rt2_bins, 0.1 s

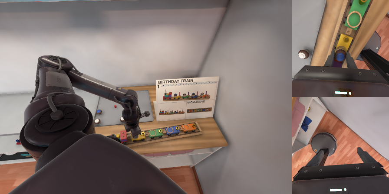R 264 -361 272, 0 0 -100, 0 -100 0, 110. L 277 297 77, 0 0 -100, -39 -92 0, 36. Base. Head 42 48. Camera 111 53 721, 49 45 -74, 67 -74 0

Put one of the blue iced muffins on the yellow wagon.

0 128 128 128 128 128 128 0 128 128 128 128 128 128 177 128 128 128 128 128
